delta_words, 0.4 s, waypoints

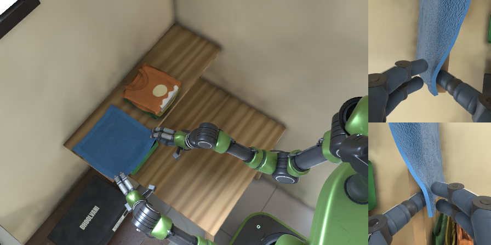R -167 1336 597, -94 20 27, -17 -98 12, 5, tips 0 -10 146, 12 10 147, -12 14 147. L -287 1338 427, -57 19 80, 17 98 -12, 10, tips 0 15 145, 12 -10 147, -12 -14 147. Base. Camera 2493, -4 90 44, 100 4 0

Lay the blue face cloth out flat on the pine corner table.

R right 1 down 7 near 1 close 5t500509499i500491499m500492500 L right 1 down 7 near 1 close 9t500492500i500509500m500509500 B500500500
